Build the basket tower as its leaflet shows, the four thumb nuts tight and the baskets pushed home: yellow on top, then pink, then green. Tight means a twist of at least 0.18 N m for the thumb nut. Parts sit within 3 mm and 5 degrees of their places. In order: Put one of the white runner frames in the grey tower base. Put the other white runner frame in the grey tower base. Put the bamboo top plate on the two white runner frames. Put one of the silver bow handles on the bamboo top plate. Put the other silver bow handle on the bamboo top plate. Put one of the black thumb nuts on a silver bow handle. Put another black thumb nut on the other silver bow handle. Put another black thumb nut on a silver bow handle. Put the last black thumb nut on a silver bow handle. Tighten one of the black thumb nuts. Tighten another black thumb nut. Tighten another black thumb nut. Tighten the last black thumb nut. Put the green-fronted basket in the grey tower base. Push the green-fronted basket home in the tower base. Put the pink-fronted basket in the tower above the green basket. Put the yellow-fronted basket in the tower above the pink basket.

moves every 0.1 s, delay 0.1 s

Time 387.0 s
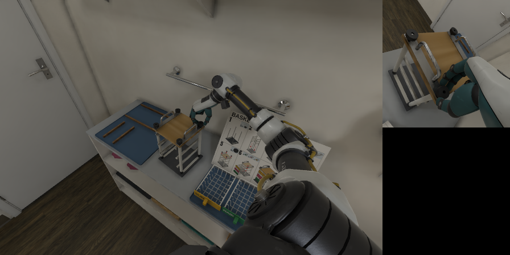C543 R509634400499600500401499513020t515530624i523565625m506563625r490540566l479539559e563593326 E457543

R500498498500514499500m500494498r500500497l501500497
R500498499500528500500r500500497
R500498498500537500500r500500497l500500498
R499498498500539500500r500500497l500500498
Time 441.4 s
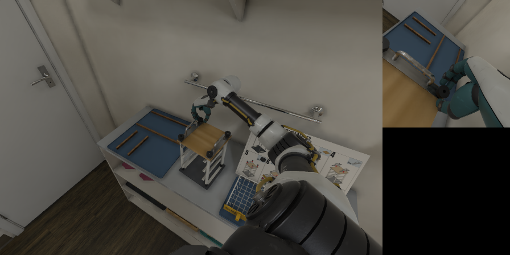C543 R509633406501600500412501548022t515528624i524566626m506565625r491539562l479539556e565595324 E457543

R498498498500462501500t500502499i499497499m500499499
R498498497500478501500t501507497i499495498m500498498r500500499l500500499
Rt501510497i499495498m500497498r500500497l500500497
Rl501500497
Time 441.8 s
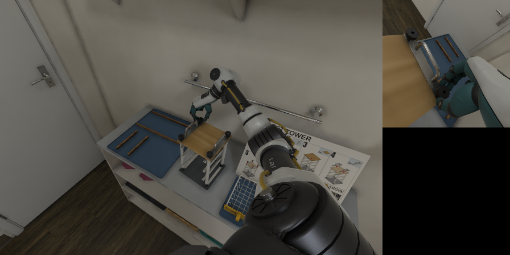C543 R509633406500600500400500507019t515529624i524564625m506563624r490540565l479539559e553594330 E457543

R500497498501507499500r500500497
R500498498501524499500m500497499r500500497l501501498
R500498498500538500500l500500498
R500497497500542501500r500500497l500500498
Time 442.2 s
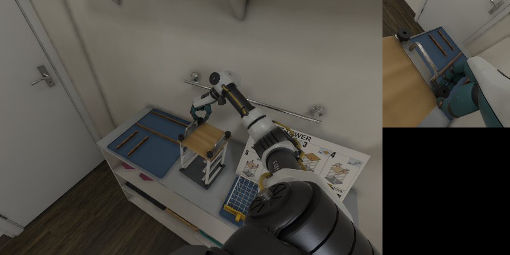C543 R509634406501600500404501528018t514530624i524564625m506563624r491540562l479540555e557595328 E457543

R499497498500542501500t502510497i499495499r500500497l500500498
R499498498501543500500t503511497i499494499m500495499l500501498
R498498499501545500500t503513496i499493498m500494498r499501498l500501498
R498498499500546500500i499493498r499501498
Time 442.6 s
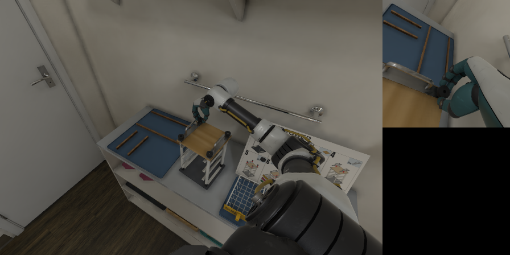C543 R509633406500600500437500578018t514531624i524564625m506563625r491540559l479540553e567596321 E457543

R499498499500550500500l500501499
R499498499500554499500t504512497i499494499r500501499
R498497499500543499500t502506498i499497499m500498499
R498497499500521499500t499500500i500501500m500501500r500500501l500499501
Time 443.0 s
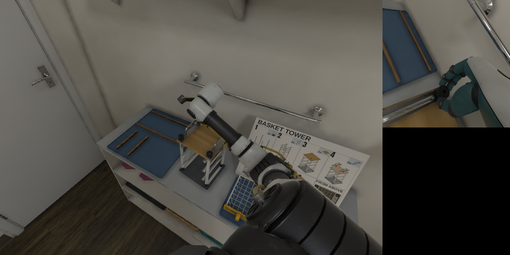C543 R509633406499600500502500600017t514531624i524564625m507563625r490541557l478541552e554610318 E457543

R500498500500491499500t500498500i500502500m500502500
R500498499500465499500t501497500i500504500m500503500
R501498499500451499500t501498500i500503500m500503500
R501498498500449500500
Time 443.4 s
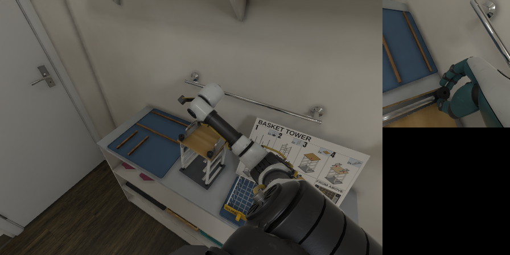C543 R509634406501600500481500598023t513527624i524567625m507566625r490541558l478540552e555610318 E457543

R500497499500452501500t500499500r500500501l501500501
R499497499500455501500t501499500m500501500r500500502l501499502
R499498500500456500500r500501504l501498503
R500498500500457500500t501504500i500495500m500496500r500500507l500499506
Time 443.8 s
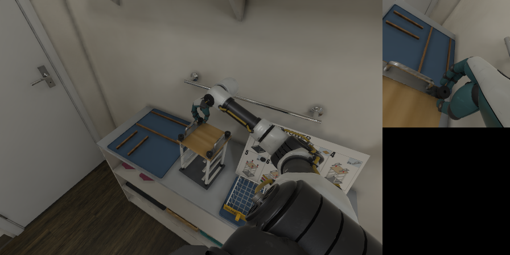C543 R509633406501600500425501566026t514527624i524568625m507567625r490541560l479540554e567596321 E457543

R500498500500456501500
R499498499500457501500i500495500r500499504
R498498498500471501500t501499500i500499500m500501500
R498498497500488500500t501505499i499496499m500499500r500500499
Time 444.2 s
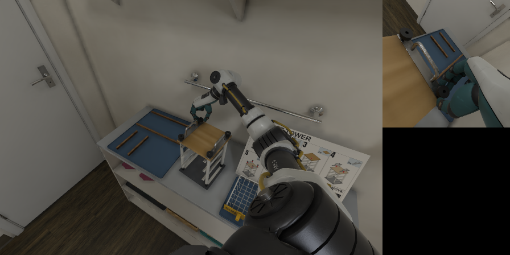C543 R509633406500600500401500512020t515529624i524564626m506564625r490540566l478539559e556595329 E457543

Rt501512497i499495498m500496498r500500497l501500498
R501498498500503499500t501510498m500496499
R501498499500517500500t501505499i500498499m500499500r500500497l501501497
R500498499500533500500t501506499i499496499r500500497l501500497
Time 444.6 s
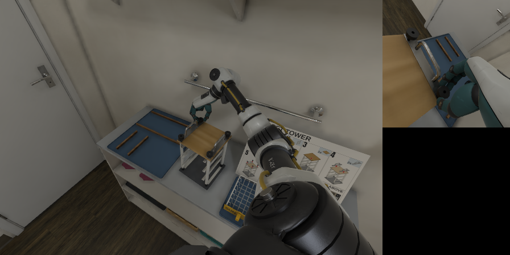C543 R509633406500600500401500511019t514530624i524563625m507563625r490540564l479539558e552594330 E457543

R500498498501541500500t501508498i499495499m499498499r500500497
R500498498501542500500r500500497l500500498
R499498498500542501500t502509497i499494498m500496498r500500497l500500498
R498498499500544501500t503510497i499493498l500500498
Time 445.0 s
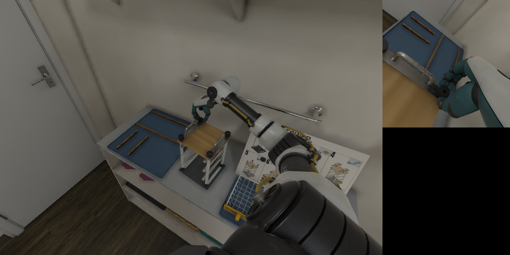C543 R509633406501600500422501562018t514530624i524564625m506564625r490540560l479539554e565595323 E457543

R498498499500547500500t503511497i499492498m500495498r500501497l500501498
R498498499500549500500t503512497i499493498
R499498499500553500500t503513497i499492498m500495499l500501499
R499497499500549499500r499501499l500501499
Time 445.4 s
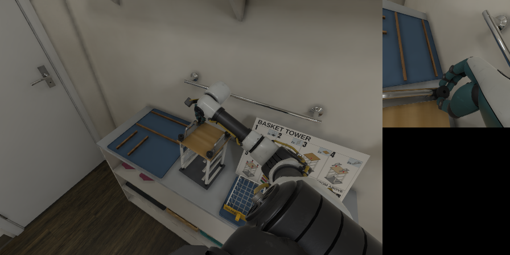C543 R509634406499600500477500597018t514530624i524563625m506562624r490541557l479540552e561604319 E457543

R498497498500531499500
hold
Rr500502499l500501499
hold
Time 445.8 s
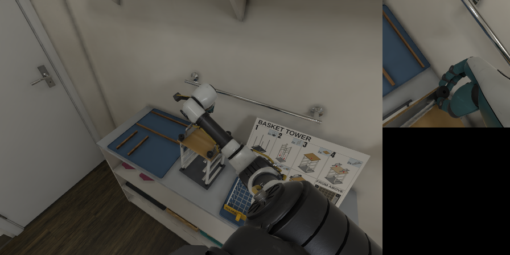C543 R509633406500600500513500599018t514530624i524563625m507562625r490542556l478541551e547613317 E457543

Rt503510497i498494498m499496498
Rt503509497m499497498
hold
R498497499t503509498i499494498m500497499
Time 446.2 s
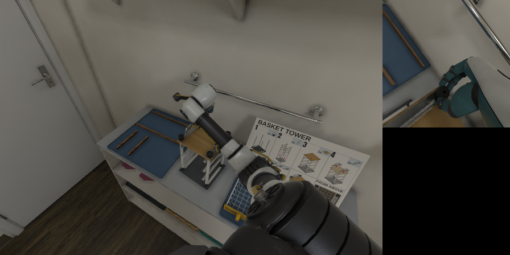C543 R509633406500600500513500599018t514530624i523563625m506563625r490543556l478542551e546613317 E457543

hold
R499497499t503510498
Rt504512497i499493498m500496498
Rt504514496i499492498m500495498
Rt503512497i499493498
Rt501505499i500497499m500498499
R499497499500499500500t500499500i500501500m500501500
R499497499500483500500t500497500i500503500m500503500
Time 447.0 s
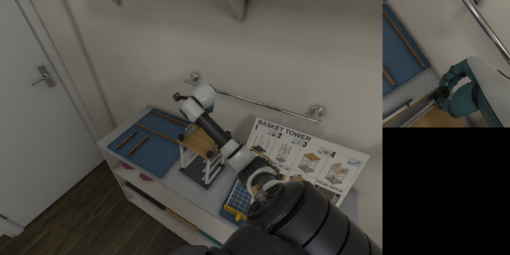C543 R509633406500600500513500599018t514530624i524563625m506562625r490543556l478542551e546613317 E457543

R499498499500462500500t500496500i500504500m500504500
R500498499500450500500
R501498498500450501500i500502500
R500498499500452501500t501500500m500501500r500499502l500499501
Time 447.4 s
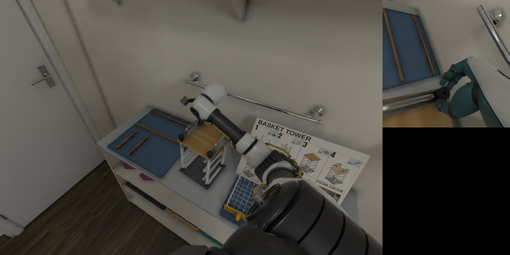C543 R509633406501600500470501595026t514526624i524567625m506566625r490543556l478542551e560606319 E457543

R499498499500454501500t501500500i500501500m500501500r500498506l501498505
R499498500500456501500t501502500i500499500m500500501r500497510l501497509
R500498499500457500500t501505500i500495500m500496501
R500499499500456500500
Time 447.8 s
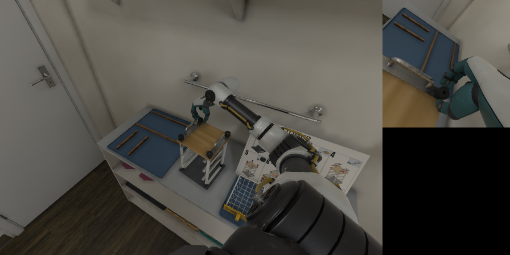C543 R509633406501600500419501558027t515526624i524568625m506567625r490541561l479540555e565595323 E457543

R499498499500459501500t500504500i500495500m500495500
R498498498500473501500i500499499m500499499
Rt500508498i499496499m500497498r500500498l500501498
Rt501514495i499495498m500496497r500500497l501500497
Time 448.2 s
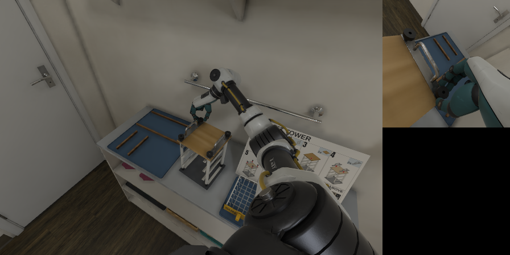C543 R509633406500600500400500509020t515528625i524563626m506563626r490540566l479539560e553594330 E457543

R500498498500504500500t501515495m500495498l501500497
R500498498500518500500t501515496i499493498m500494498r500500497l501501497
R500498499500534499500r500500497l501500497
R500498498500542499500t501510498i499496499m500497499l500500498
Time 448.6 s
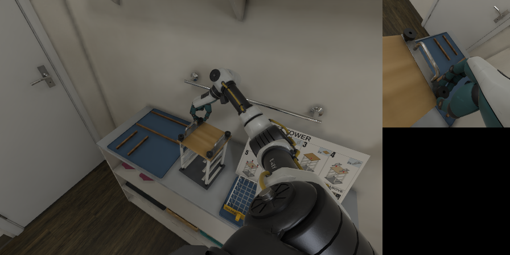C543 R509633406500600500402500517018t515530624i524563625m506562624r490540563l479539556e555595329 E457543

R499498498501543500500r500500497l500500498
R498498498501542501500t502512497i499494499m500496499l500500498
R498498499500543501500t502513496m500494498r500501497l500501498
R498498499500546500500t503514496i499493498l500501498
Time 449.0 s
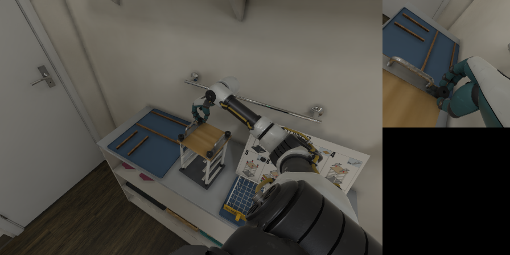C543 R509633406501600500428500569018t514530624i524563625m506563625r490540559l479540553e567596322 E457543

R498498499500549500500
R498498499500553500500r500501499l500501499
R498498499500548499500t502509498i499496499m500496499
R498498499500528499500t500502500i500499500m500499500r500500501l500500501
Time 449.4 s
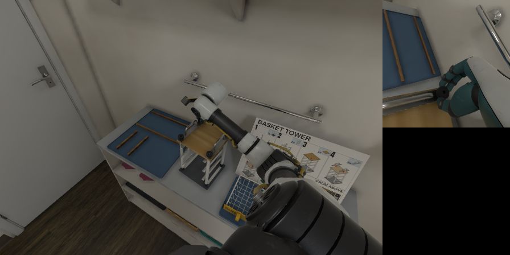C543 R509633406499600500488500599018t514530624i524563625m506562625r490541557l478541552e555609318 E457543

R499498499500501499500t500498500i500502500m500502500r500499501l500499501
R500499499500472499500t501497500i500504500m500504500
R500499499499453499500t501497500i500505500m500504500
R501498498499449500500m500503500
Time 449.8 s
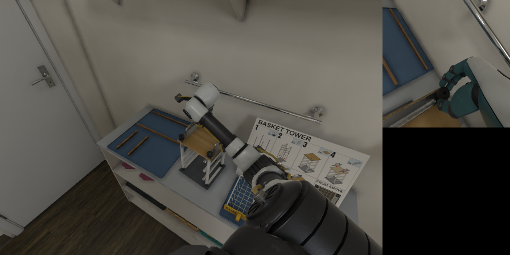C543 R509633406500600500496500600022t513527625i524564625m506564625r490540558l478540552e553611318 E457543

R500497498500450501500r500500502l501500502
R499498499500453501500t501500500m500501500r500500504l501498503
R499498500500456501500m500501500r500499504l501499505
R500498500500457500500t501507500i500494500m500495500r500500506l500499506
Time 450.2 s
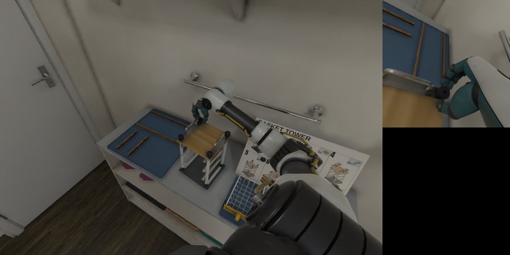C543 R508633406501600500433501574027t514525625i524568626m506567625r490540560l479540554e566597321 E457543

R500498500500457500500t500506500m500495500
R499498499499456500500t500506500i500494500m500495500
R498497498500467501500t500503499i500498499m500500499
R498498498500483501500t500509497i499496498m500498498r500500498l500501498
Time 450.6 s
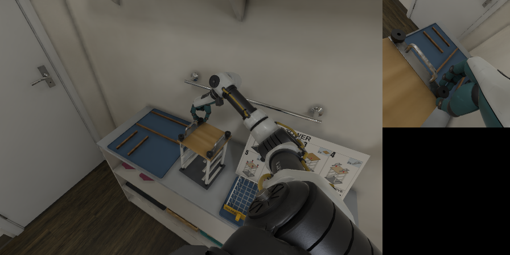C543 R509633407501600500403501523020t515529625i524564626m506564626r490540566l479539560e556595328 E457543

Rt500515495i499495498m500496498r500500497l501500497
Rt500516495l501501497
R500498498500512499500i499495499m500495499r500500497l501501497
R499498499500529499500m500494498r500500497
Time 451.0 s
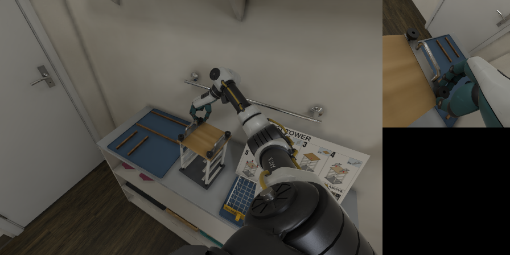C543 R509633406500600500400500508018t516530624i524563625m506563625r491540563l479539557e552594331 E457543

R499498499500540499500l500500498
R499498498501543500500r500500497l500500498
R499498499501542501500l500500498
R499498499501543501500
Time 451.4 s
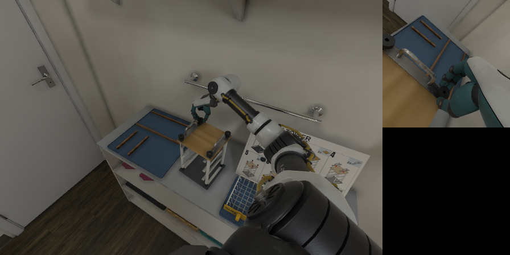C543 R509633406501600500416501553018t515530624i524563625m507564625r491540560l479540555e564595324 E457543

R498498499500545500500r499501498l500501498
R498498499500548500500
R499498500500552500500
R499498499500553499500t502514496r500501499l500501499
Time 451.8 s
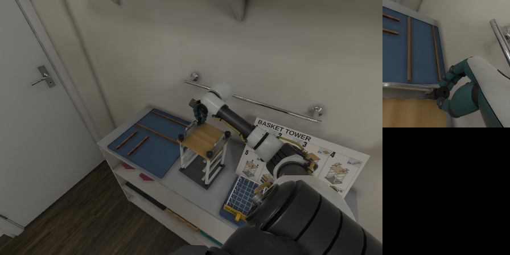C543 R509633406500600500462500593018t514530624i524563625m507564625r490541557l479541552e563603319 E457543

R498497499500537499500
hold
Rt503514496m499493497r500502499
hold
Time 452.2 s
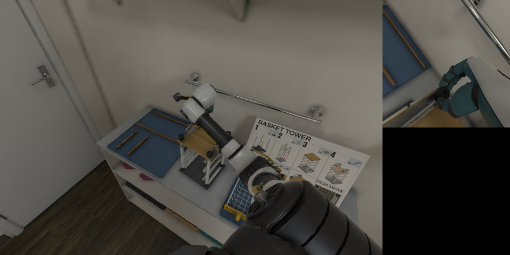C543 R509633406500600500513500599018t513530624i523562625m507564625r490542557l478542551e547614317 E457543

hold
Rt502508498i500498499m500496499
R500498499500496500500t500501500i500499500m501500500r500499500
R500498499500477500500t500498500i500502500m501502500
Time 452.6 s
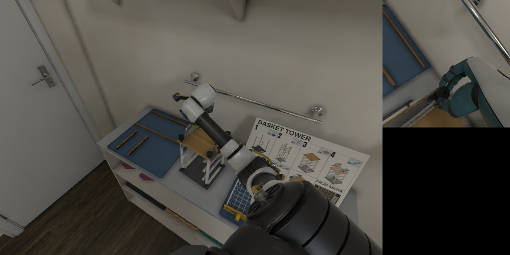C543 R509633406500600500513500599018t514530624i524563625m506564625r490543556l478542551e546614317 E457543

R500498499500457500500t500496500i500504500m500504500
R501498499500448500500i500504500m500504500
R501498498499450500500m500502500
R500498498499453500500i500502500r500499502l500499502
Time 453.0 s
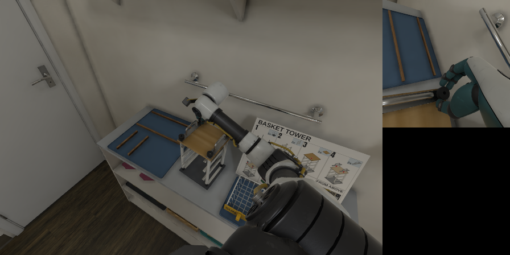C543 R509633407501600500465500594026t514526624i524566625m506567625r490542556l478542551e562604319 E457543

R499498499500455501500r500498506l501498503
R498498500500456501500t501506500i500496500m500496500r500498510l501497508
R499499499500457501500
R499499499500456501500m500496500
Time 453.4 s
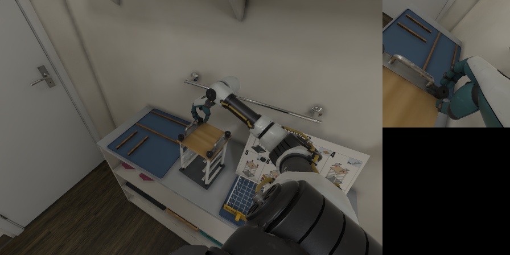C543 R509633406501600500416501555026t514526624i524567625m507567625r490540562l479540555e565595324 E457543

R499498498500462501500t500501500i500499500m500500501
R498498498500478500500t500506498i499496498m500499499r500501499l500501499
Rt500512496i499494498m500497498r500500497l500500498
R500498498t501515495i499494498m499495497l501500497
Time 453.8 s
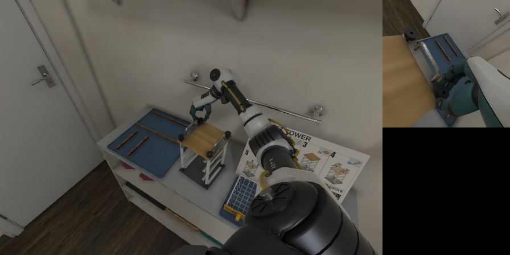C543 R509633406500600500400500509021t516528625i524564625m507564625r490540566l479539559e553594330 E457543

R500498498500507500500r500500497l501500497
R500498499500523500500t500512497m500496499r500500497
R500498499500537499500t500509498i499496499m500497500r500500497l500500498
R500497498501543500500m500498500r500500497l500500498
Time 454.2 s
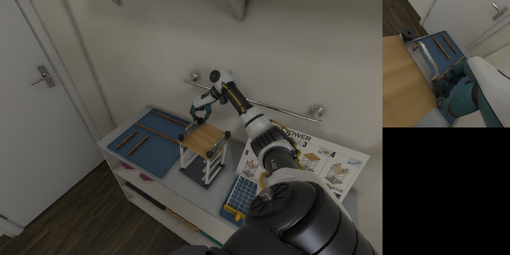C543 R509634406500600500402500521018t515530624i524563625m506563624r490540562l479539556e556595328 E457543

R499498498501543500500r500500497l500500498
R499498499500542501500t501511497i499494499m500496499l500501498
R499498499500544501500t502512496i499493498m500495498r500501497l500501498
R499498499500547500500t502513496
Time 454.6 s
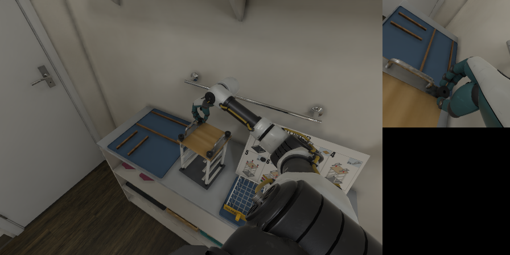C543 R509633406500600500431501573018t514531624i524564625m506564625r491540559l479539553e567597321 E457543

R499498499500551499500l500501499
R499498500500555499500t502512497r499501499
R499498499500542499500t501506498i499497499m500498499
R499498499500521499500t499500500i500501500m500501500r500500501l500499500
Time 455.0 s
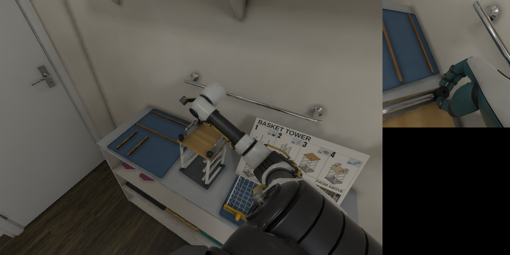C543 R509633406500600500494500600018t515530624i524563625m506563624r490541557l479541552e553610318 E457543

R500498499500491499500t500498500i500503500m500503500r501499501
R501498499500464500500t501497500i500504500m500504500
R501498498500450500500
R501498498500449500500m500501500
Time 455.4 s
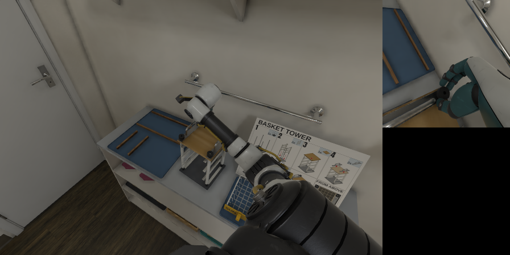C543 R509633406500600500490500600023t514527624i524566625m506566624r491540558l478540552e555610318 E457543

R499498499500451500500r500500501l500500501
R498497499499454501500t500499500m500500501r499499502l501499502
R498498499499456501500r499501505l501499505
R499498499500457501500t500504500i500496500m500496500r499500508l500500507
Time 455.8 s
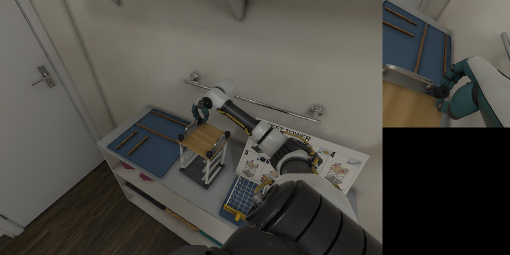C543 R509634406501600500430501571026t515527624i524567625m506567625r491540559l478539553e566597322 E457543

R499498499500456501500m500495500
R499498499500458501500m500495500
R498497498500471501500t501500500i500501500m501500500
R498498497500488500500t501505499i499497499m500499499r500500499l501500499
